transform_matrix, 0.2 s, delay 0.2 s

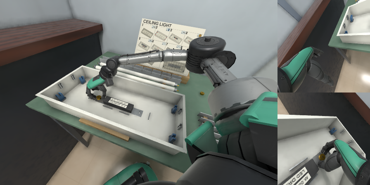R 535 -64 25, -1 0 -100, 39 92 -1, 31, tips 15 24 124, 24 70 125, 7 70 125, -10 40 66, -21 39 59. L 461 284 141, 0 0 -100, -100 0 0, 96, tips 15 12 123, 21 -106 124, 4 -106 125, -13 -107 122, -28 -104 102. Base. Head -32 37. Camera 152 -46 426, 56 -42 -72, -52 -85 9
right matrix: -0.920 0.393 -0.011 0.535 0.393 0.920 -0.004 -0.064 0.008 -0.008 -1.000 0.025; gripper: 0.031; thumb: 0.015 0.024 0.124; index: 0.024 0.070 0.125; middle: 0.007 0.070 0.125; ring: -0.010 0.040 0.066; little: -0.021 0.039 0.059
left matrix: 0.001 -1.000 -0.001 0.461 -1.000 -0.001 0.001 0.284 -0.001 0.001 -1.000 0.141; gripper: 0.096; thumb: 0.015 0.012 0.123; index: 0.021 -0.106 0.124; middle: 0.004 -0.106 0.125; ring: -0.013 -0.107 0.122; little: -0.028 -0.104 0.102
base: 0.000 0.000 0.000
head: -0.553 0.647

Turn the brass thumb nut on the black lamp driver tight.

right matrix: -0.929 -0.370 -0.006 0.535 -0.370 0.929 -0.011 -0.064 0.010 -0.008 -1.000 0.025; index: 0.024 0.069 0.125; ring: -0.010 0.041 0.065
left matrix: 0.001 -1.000 -0.001 0.461 -1.000 -0.001 0.000 0.285 0.000 0.001 -1.000 0.141
head: -0.551 0.648
